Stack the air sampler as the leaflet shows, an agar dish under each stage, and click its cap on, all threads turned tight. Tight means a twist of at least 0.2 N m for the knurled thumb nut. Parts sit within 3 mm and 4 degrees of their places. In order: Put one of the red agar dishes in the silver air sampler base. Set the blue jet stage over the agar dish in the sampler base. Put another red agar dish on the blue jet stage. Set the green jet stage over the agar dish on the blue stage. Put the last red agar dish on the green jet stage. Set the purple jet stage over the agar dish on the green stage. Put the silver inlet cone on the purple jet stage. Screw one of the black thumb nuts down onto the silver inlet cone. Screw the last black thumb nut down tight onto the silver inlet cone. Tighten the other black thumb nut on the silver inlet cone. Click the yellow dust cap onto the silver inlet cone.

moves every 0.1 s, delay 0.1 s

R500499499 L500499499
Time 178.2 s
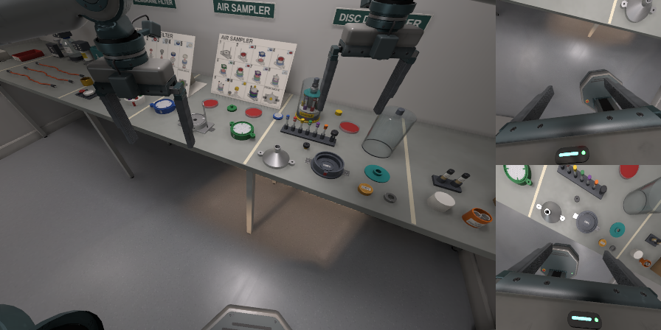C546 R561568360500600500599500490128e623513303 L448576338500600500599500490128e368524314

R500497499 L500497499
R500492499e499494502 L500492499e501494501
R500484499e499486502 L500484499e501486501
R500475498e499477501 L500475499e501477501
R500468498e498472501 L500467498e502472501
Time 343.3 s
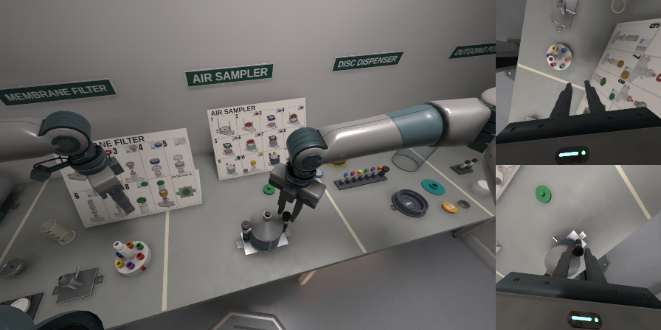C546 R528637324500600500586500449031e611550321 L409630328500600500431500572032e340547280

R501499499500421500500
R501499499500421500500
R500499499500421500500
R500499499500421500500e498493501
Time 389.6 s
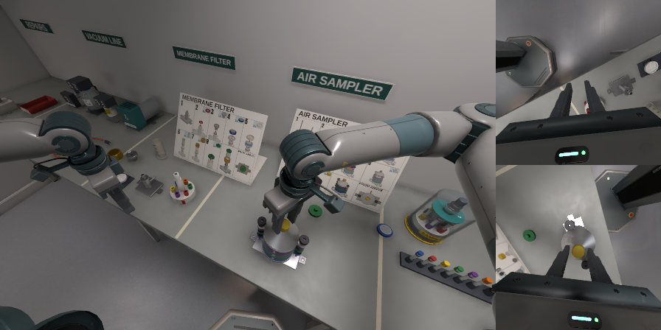C546 R523629313500600500418500443044e607559323 L409630328500600500431500572032e340547280

R501489498
hold
hold
R501498499
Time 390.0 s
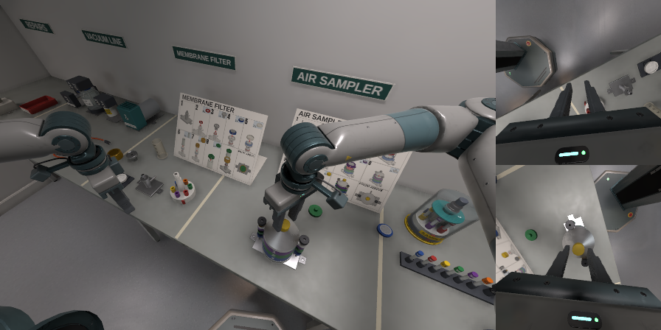C546 R523626313500600500418500443044e607557324 L409630328500600500431500572032e340547280

hold
hold
R501499499500500500460
R501499499500500500460
R501499499500500500473
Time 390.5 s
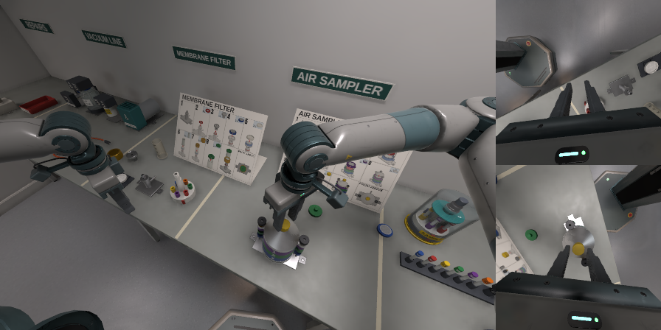C546 R523625313500600500418500443027e607557324 L409630328500600500431500572032e340547280

hold
R501501499
R501504499
R501507499
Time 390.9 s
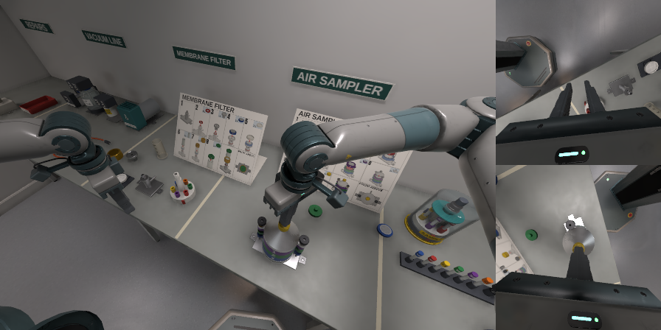C546 R523625313500600500418500443000e607557324 L409630328500600500431500572032e340547280

R501509499
R501509499
R501510499
R501513499
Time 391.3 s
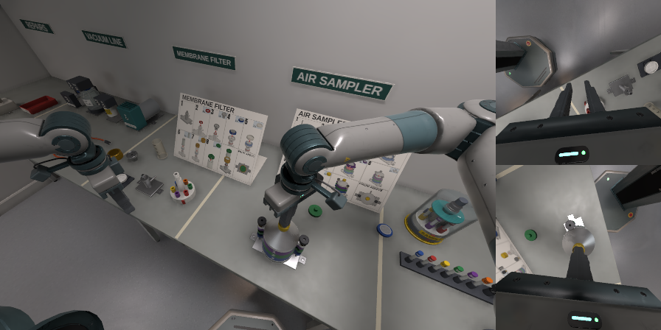C546 R523627313500600500418500443000e607558324 L409630328500600500431500572032e340548280

R501516499
R501517499
hold
hold
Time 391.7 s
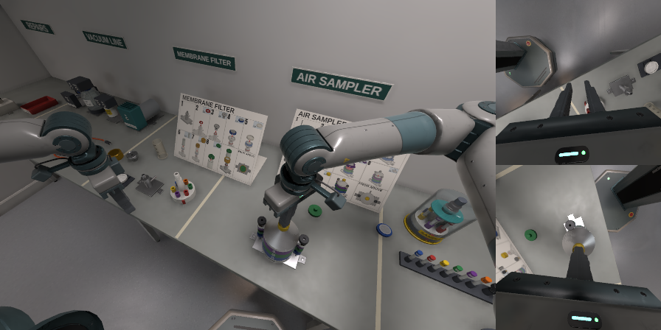C546 R523627314500600501418501443000e607559324 L409630328500600500431500572032e340548281

hold
R501511499
R501506499
R501500499
R501496499500500501540
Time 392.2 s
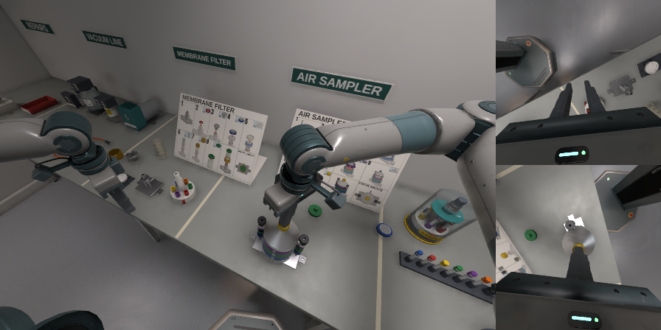C546 R523627313501600500418500443000e607558324 L409630328500600500431500572032e340547281

R501494499500500501540
R500493499501500500540
R500494498501500500540
R500496498500500500540
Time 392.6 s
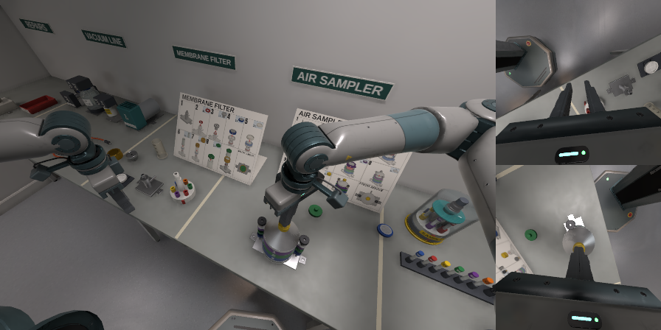C546 R523626313500600500417500444015e607558323 L409630328500600499431500572032e340547280

R501498498500500500514
hold
hold
R501500499
hold
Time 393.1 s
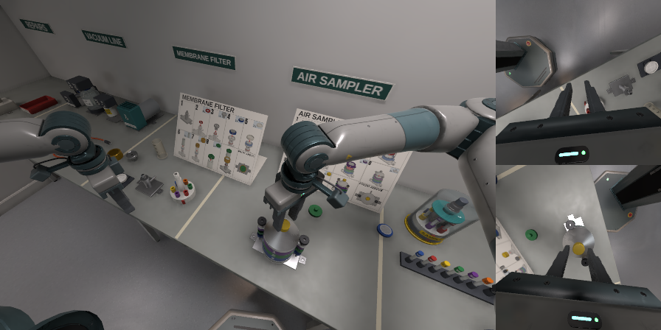C546 R523625313500600500418500443044e607557323 L409630328500600500431500572032e340547280

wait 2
R501490498500500500540e501490500 Le501499502
R501479497500500500540
R502464495500500500540
R503452493500500500540
R504444492500500500530
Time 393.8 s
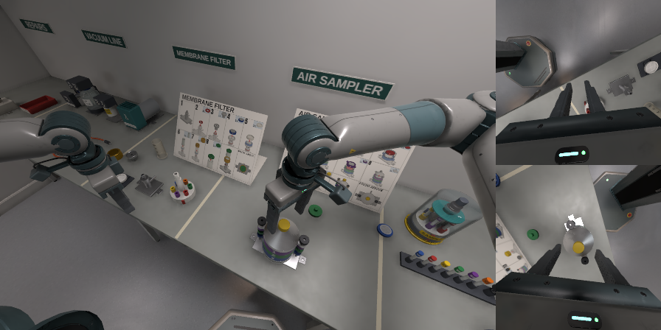C546 R523620312500600500418500443098e607553323 L409630328500600500431500572032e340547280

R504441491
R504444491
R504451492
R503461494
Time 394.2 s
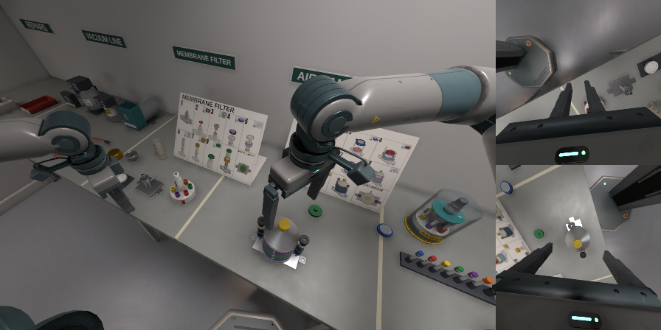C546 R524603310500600500417500444128e608540322 L409630328500600500431500572032e340547280

R502471495
R502482496e502487497
Re501492498
R501496498
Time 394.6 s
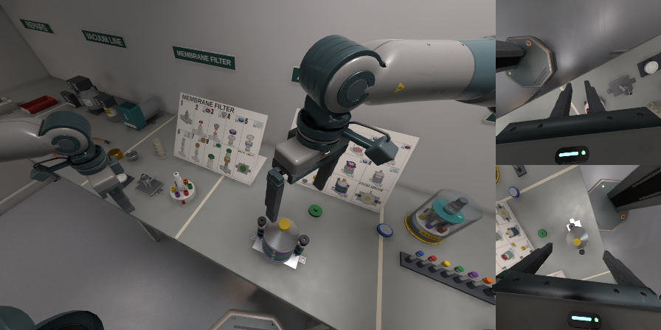C546 R525593309500600500418500443128e608533321 L409630328500600500431500572032e340547280

hold
hold
hold
hold
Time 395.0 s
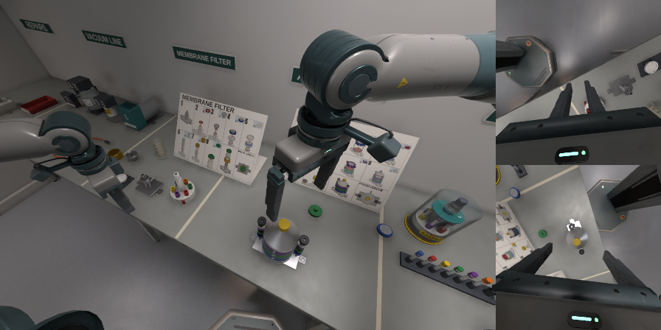C546 R525592309500600500418500443128e608532320 L409630328500600500431500572032e340547280

hold
hold
hold
hold
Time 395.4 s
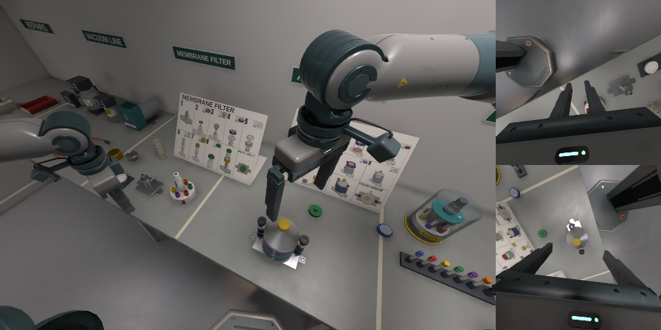C546 R525592309500600500418500443128e608532320 L409630328500600500431500572032e340547280

hold
hold
hold
hold
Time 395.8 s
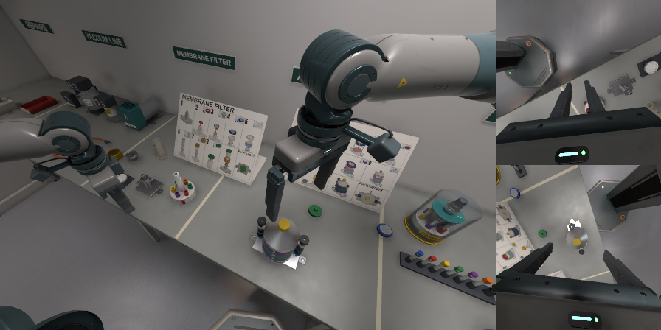C546 R525592309500600500418500443128e608532320 L409630328500600500431500572032e340547280

done
